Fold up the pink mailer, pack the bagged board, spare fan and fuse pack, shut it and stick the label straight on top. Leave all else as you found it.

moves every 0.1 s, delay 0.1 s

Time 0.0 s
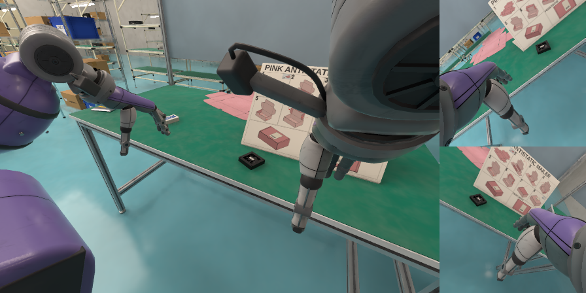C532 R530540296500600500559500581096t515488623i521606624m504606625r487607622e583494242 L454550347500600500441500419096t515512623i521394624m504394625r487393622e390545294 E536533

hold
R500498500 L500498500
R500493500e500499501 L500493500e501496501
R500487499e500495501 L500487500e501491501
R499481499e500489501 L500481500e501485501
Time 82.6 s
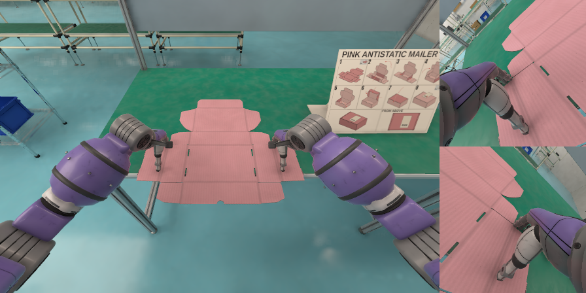C549 R551620350507600494501506600096t515488623i521606624m504609625r487606622e589579266 L448620350493600494499493400096t515512623i521394624m504391625r487393622e410582267 E500550

Rm500493501 L500504499
hold
Lm500505501
hold
hold
Lm501505502
Ri500499500 Lm501506502
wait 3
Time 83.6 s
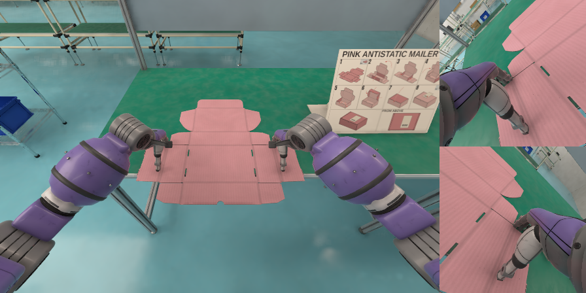C549 R551620349507599493501507600096t515488623i521605624m504607625r487606622e589579266 L448620350493600493499493400096t515512623i521395624m504393625r487393622e410581267 E500550

Ri500497501 Li501498499
Ri500496501m501494502
Ri500495501 Lm500506501
Ri500495502 Li500497499
Ri500495501
Ri500495501
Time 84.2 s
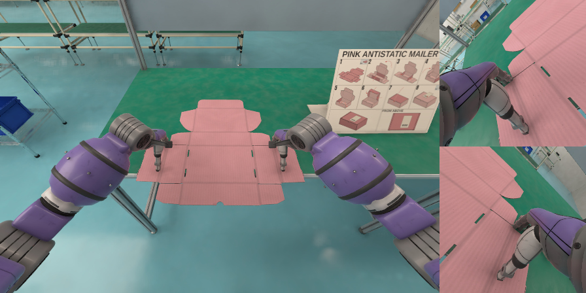C549 R551620350507600493501507600096t515488623i521602625m504606626r487606622e589579266 L448620350493600493499493400096t515512623i521396625m504394625r487393622e410581267 E500550

Ri500495501m500495501
Ri500496501 Li500501500
Ri500495502
Ri500496501
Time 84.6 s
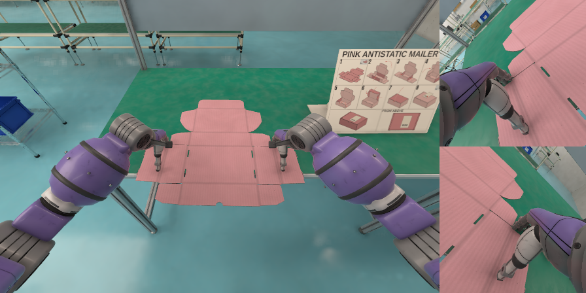C549 R551620350507600493501507600096t515488623i521598626m504606626r487606622e589579266 L448620350493600493499493400096t515512623i521394624m504394625r487393622e410581267 E500550

hold
Ri501498500m500496500 Li500497499
Ri501500500 Li500496499
Rm500497500
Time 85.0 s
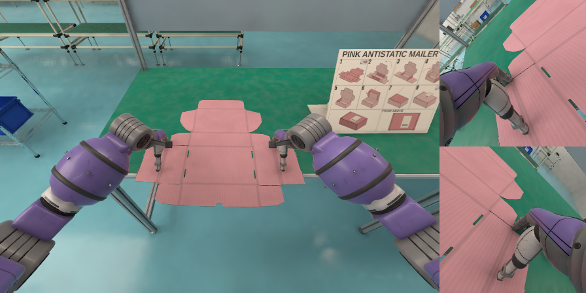C549 R551620350507600493500507600096t515488623i521596626m504605626r487606622e589579266 L448620350493600493499493400096t515512623i521397625m504394625r487393622e410581267 E500550

Li500497499m501504501
Rm500499501 Li500499500
Li500501500
Rm501500501
Ri500499500
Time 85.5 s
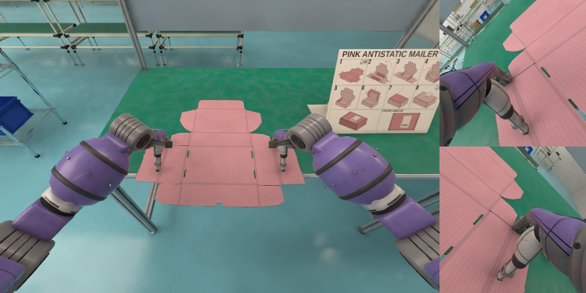C549 R551620349507600493501507600096t515488623i521597626m504604626r487606622e589579266 L448620350493600493499493400096t515512623i521394624m504394625r487393622e410581267 E500550

Rm501501500
Rm500501500
Le505504500
Rm500502500 Le515512496
Le524519493
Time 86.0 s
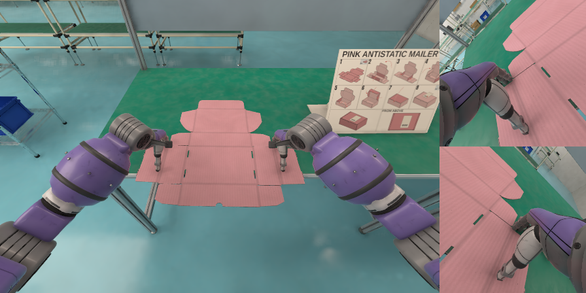C549 R551620349507599493501507600096t515488623i520598626m504604625r487606622e589579266 L448620350493600493499493400096t515512623i521394624m504394625r487393622e411582267 E500550

Le529520493
Rm500503500 Le531519493
Le528515495
hold
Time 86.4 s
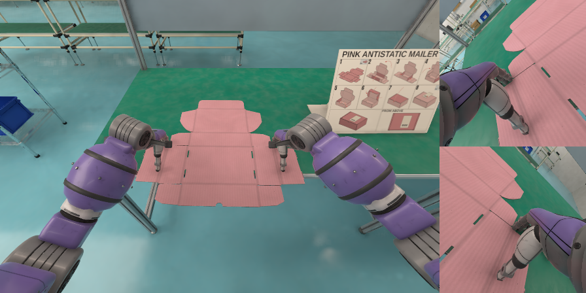C549 R551620349507599493501507600096t515488623i520598626m504605625r487606622e589579266 L448620350493600493499493400096t515512623i521394624m504394625r487393622e421589263 E500550

Ri501498500m501504500 Lm500503500
Ri501497501
Ri501497501
hold
Rm500503500 Li500501501
Lm500504502
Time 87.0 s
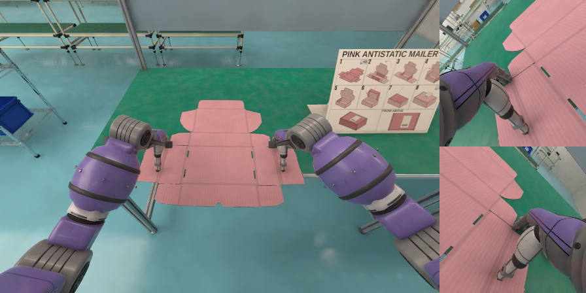C549 R551620349507599493501507600096t515488623i521597626m505607625r487606622e589579266 L448620350493600493499493400096t515512623i521394624m504394625r487393622e424591262 E500550

hold
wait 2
Ri500498500 Li501500500
Re488511497 Lm501503501
Re478520493
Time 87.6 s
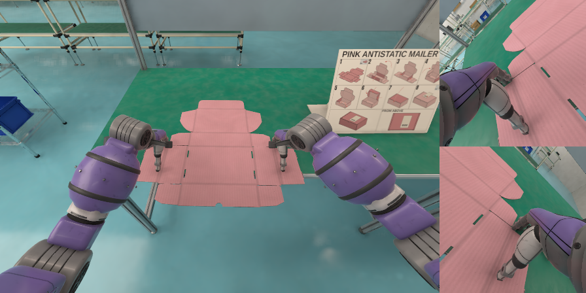C549 R551620349507599493501507600096t515488623i521597626m504607625r487606622e589579266 L448620350493600493499493400096t515512623i521395624m504394625r487393622e424591263 E500550

Ri500498501m499501500e472523491
Ri500497501e470522492
R500504500i500498501m499500500e468520493
Re472516495
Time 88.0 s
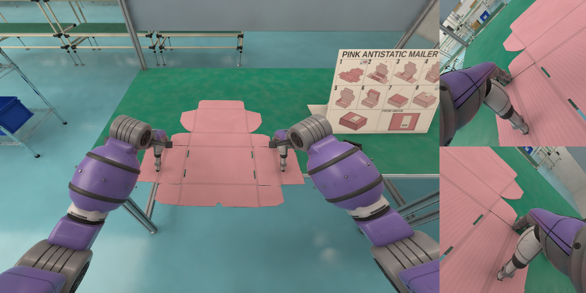C549 R551620349507600493501507600096t515488623i521597627m504608625r487606622e579587263 L448620350493600493499493400096t515512623i521395624m504394625r487393622e424591262 E500550

R500505499m500499500
Ri501500500 Li500500499
hold
Ri501501499m500498500 Lm500502500
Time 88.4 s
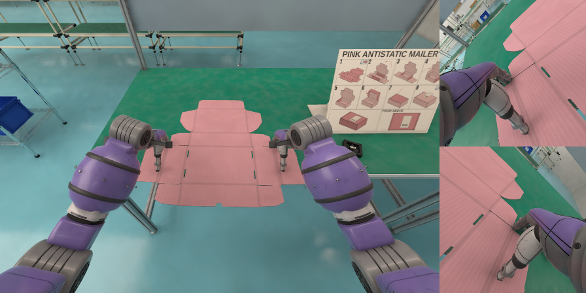C549 R551620349507600493500507600096t515488623i520597627m504608625r487606622e573591261 L448620350493600493499493400096t515512623i521395624m504394626r487393622e424591262 E500550

Ri501502499 Li500500501
Rm500498500 Li500499501
Ri501501500m501498500
Ri501500500
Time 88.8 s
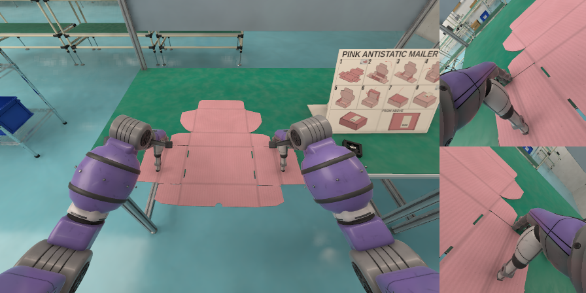C549 R551620349507599493501507600096t515488623i521598626m504607625r487606622e573591261 L448620350493600493499493400096t515512623i521394624m504394625r487393622e424591262 E500550

Li500501500m500503501
hold
Ri500498501m500499501
Ri500499500
Ri500498501
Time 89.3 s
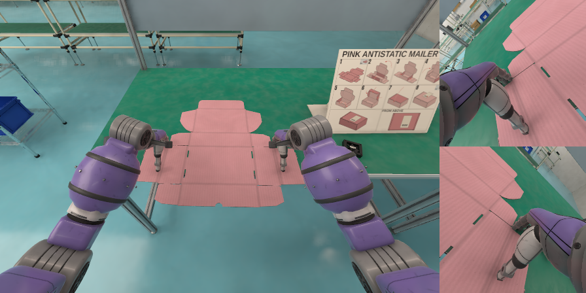C549 R551620349507600493501507600096t515488623i521598626m504606625r487606622e573591261 L448620350493600493499493400096t515512623i521394624m504394625r487393622e424591262 E500550

R500503500t500508502i500497501m500497500r500498500 L499502500t500498501i500507502m500505501r500502500
R500490499t500514502i500502500m500492500r500493500 L495490499t500493502i500513502m500509501r500508500
R498475497498499500500t500517501i500503499m500488500r500489500 L490474500498499499500t500488501i500515501m500513500r500512500
R490469485499495501500t500513500i500504499m500488500r500489500 L488464508498495494500t500488501i500499500m500511500r500512500
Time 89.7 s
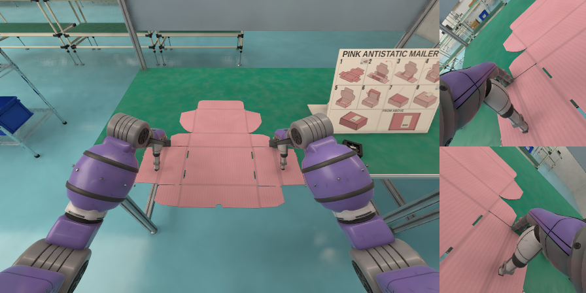C549 R551617349507599492500508600086t515498625i521598626m504600625r487601622e573591261 L446617349493599492499492400091t515508624i521404626m504400626r488399622e424591262 E500550

R479478468499490502500t500511500m500488500r500489500 L491467515497490487500t500490500m500504500r500505500
R471491457499486502500t500506500m500488500r500489500 L496480522496487482500t500498500m500504500r500505500
R468500453499484502500t501512500i500493501m500498500r500498500 L500492524495485480500i499500500m500500499r500503500
R467504452498483502500t500501500i500499500m500499500r500499500 L502501525495484479500t500492500i500507501m500503500
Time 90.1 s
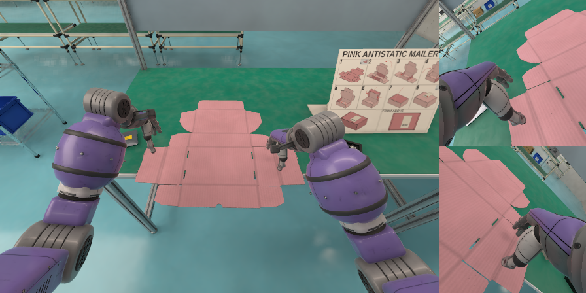C549 R542610336506600493485508599067t515511624i521601626m504585625r487587622e574592258 L444606356514598488511486402079t515498625i521400625m504409625r488408622e425587270 E500550

R467505451498483502500t500499500i500495499m500497500r500496500 L502502525496483478500t500500499i500502500
R467505450499483502500i500492499r500496500 L502502525496483478500t500499499i500505499
R467506451499483503500i500490500r500495500 L503502525496483478500
R473510460499486502500i500489500r500498500 L503503524496483479500i500504500
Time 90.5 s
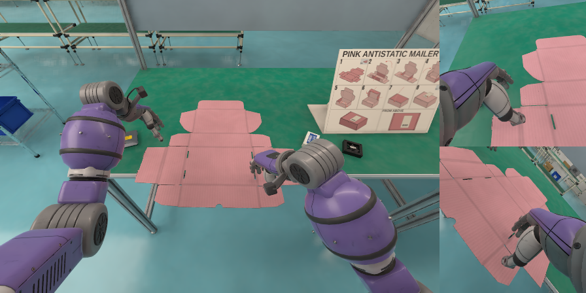C549 R528611316506600493462508592060t515512624i521591625m504583625r487584622e576595246 L447606367546588488528473408073t515496624i521406625m504411625r488410622e431583278 E500550

R480516470498490502500t500512499i500495501m500496500 L504504524496483479500i500504500e503490512
R489520484499495501500t500499500i500501500m499500500 L504504524496483479500e499489511
R496522494t500497500i500498500 L503503524496483479500e496488510
R500520499t500494500m500502500 L503503524496483478500e501489511
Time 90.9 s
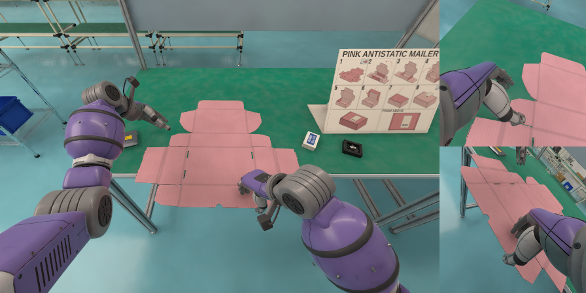C549 R521618305505600493451509587052t515516624i521586626m504581625r487583622e576597237 L449607377573569497538457418070t515496624i521410625m504411625r488410622e433579284 E500550

R501516500 L503504523496483479500e505490511
R500514500i500497499 L504504520496485481500e507491510
R500510501 L505502515497488486500e506492507
R500506500 L513503510499493492500
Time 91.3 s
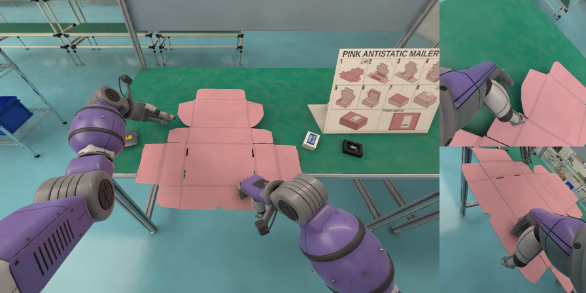C549 R521624305505600493451509587055t515512624i521581625m504582625r487583622e576597234 L451607386588545511540441430070t515496624i521411625m504411625r488410622e434574289 E500550

L524504507
L531505505500499500500
L534504504
L532504504
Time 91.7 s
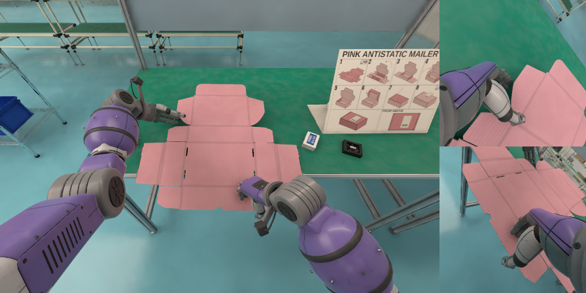C549 R521625306504600493451508587054t515512624i521581625m504582625r487583622e576597233 L462609389590541515540438432070t515496624i521411625m504411625r488410622e439573290 E500550

L530504503
Rr500500499 L521503502
hold
hold
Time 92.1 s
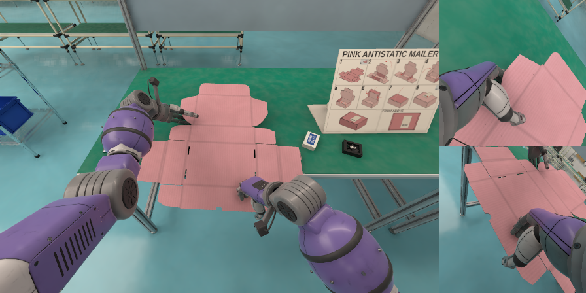C549 R521625305504600493451509587054t515512624i521581625m504582625r487582621e576597233 L472610390590541515540438432070t515496624i521411625m504411625r488410622e445574290 E500550

hold
Rr500500501
R500499500t500498500i500502500m500503500r500502501
R500484501t500492500i500508500m499509500r500507500
R499468503500498500500t500487500i500513500m499516500r500512500
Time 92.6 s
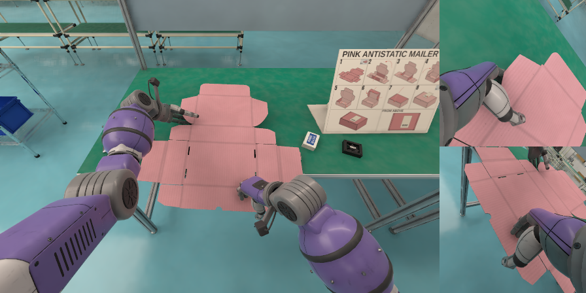C549 R521625305504600493451509587057t515511624i521582625m504583625r487584622e576597233 L472610390590541515540438432070t515496624i521411625m504411625r488410622e445574290 E500550

R497464516501490501500t500487500i500513500m500513500r500512500
R495473530501480501500m501507500
R494485540502474501500m501501500
R493494545503471502500
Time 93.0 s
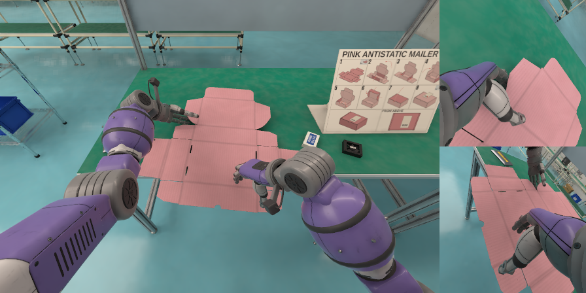C549 R520612314505600495436507576085t515497624i521597625m504597625r487597622e577595246 L472610390590541515540438432070t515496624i521410625m504411625r488410622e445574290 E500550

R493499546503470502500e496485543
R494501546503471502500 Li501501501
R493501545504471502500
R493501545504471502500
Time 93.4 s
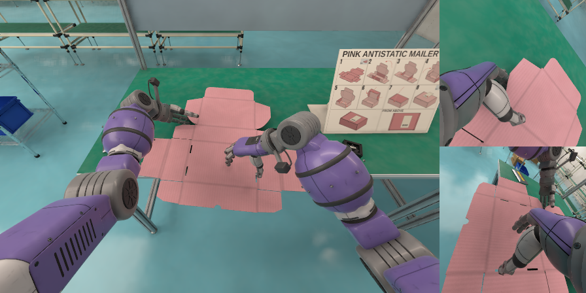C549 R517611332504600500410503544085t515496624i521597625m504597625r487597622e576588264 L472610390590541515540438432070t515496624i521411626m504411625r488410622e445574290 E500550

R494506540503475502500
R495512531502480502500
R497517518502488501500 Li499500500
R499518508502495500500
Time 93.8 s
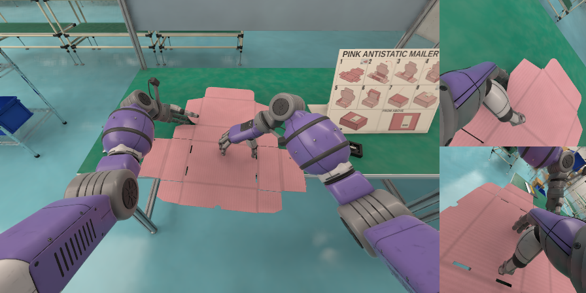C549 R515615347500600504401499512085t515496624i521597625m504597625r487597622e569580279 L472610390590541515540438432070t515496624i522411626m504411625r488410622e445574290 E500550

R500519502
R501519500
R501518500m499500500 Li501500499
R501517499 L500497500501500501500i501501499
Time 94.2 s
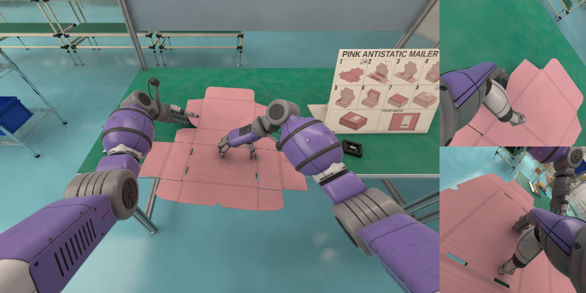C549 R514621349499600506400499510086t515496624i521597625m504596625r487597622e567580280 L472610390590541515540438432070t515495624i520410626m504411625r488410622e445574291 E500550

L499481497507503502500e495510491
Rt500503501m499502501 L498463492515507503500e483518483
Rt500504501i501500501m499503501 L497453483518509503500e470521476
L499454474519509503500i501503501e467520472
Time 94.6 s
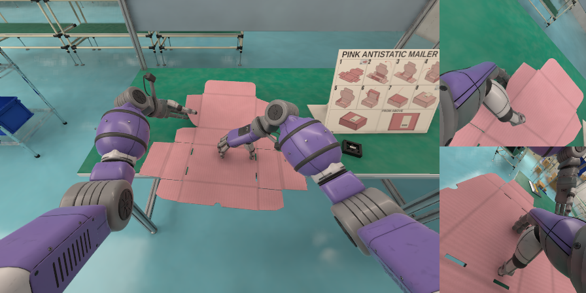C549 R514621349500600506400499510086t515494624i521597625m504595625r487597622e567580281 L471600388589542516538449422071t515496624i520408625m504411625r488410622e443578287 E500550

L500462466518509502500i501505501e474520469
Rt499504501m499503501 L499467461518510502500
R502517498t499505501m499503501 L498474456518510502500i502506501
L498479455517509502500i502506501
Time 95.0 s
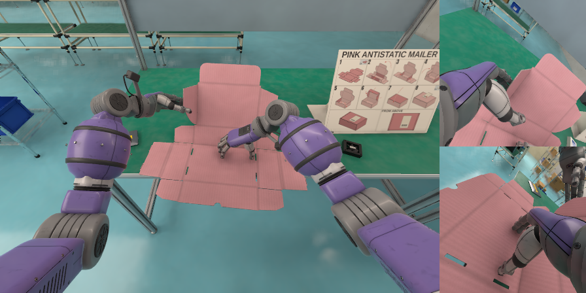C549 R514621349500600506401499510086t515495624i521597626m504596625r487597622e567580281 L470585373589542516529472408071t515496624i521408625m504411625r488410622e431586275 E500550

Rm499504501 L499489470511506502500i501506501
Rt499506501 L500497491504503500500i500506500
Rm499504501 L501507520494498498500i499499500
Rt499506501 L502516543486494497500i499497500
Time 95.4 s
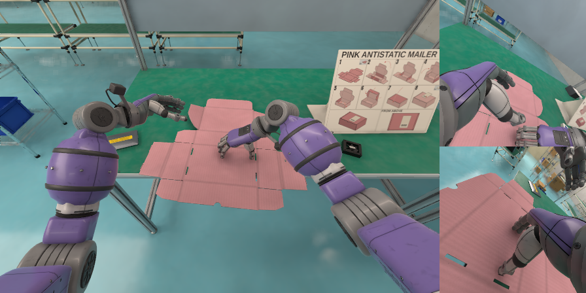C549 R514621350500600507401499510086t515495624i521597626m504596625r487597622e567580281 L470581363590542515524485404068t515496624i522415626m504411625r488410622e427592264 E500550

Rt499507501i501500499 L503524552481492497500i499496500
L503530549480491497500
Rm498505501 L504538543480490497500e514475535
Rt499508501 L503543536481490497500e509474531
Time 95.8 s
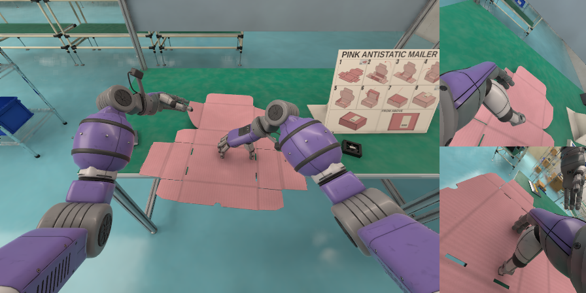C549 R514621349500600507401499510086t515495624i522597625m504596625r487597622e567580281 L471591381590541514532460414070t515496624i521411626m504411625r488410622e433584279 E500550

R502517499498499500500 L501532523487493499500
Ri499500501
Rt499508501
L500502502
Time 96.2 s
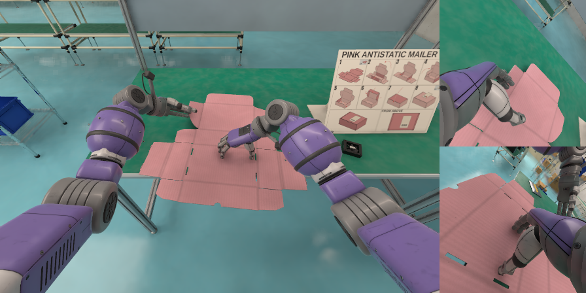C549 R514621350500600506400499509086t515496624i521597625m504596625r487597622e567580281 L472601389590541515537447423070t515496624i521411626m504411625r488410622e435576288 E500550

R502516499t499508501
R502511499
R502504499t499509501m500505502
R506492498499504500500
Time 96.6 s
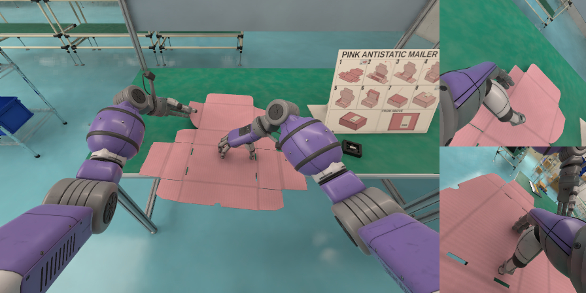C549 R514621349500600506400499509085t515497624i521597626m503598625r487597622e567580281 L471601389590542515537447424070t515496624i521411626m504411625r488410622e435576287 E500550

R512481497499509500500m500503501
R525481495500518500500t500497500m500498499
R536491493499525500500t500493500m501496499
R542498492499529500500t501493499m501496499
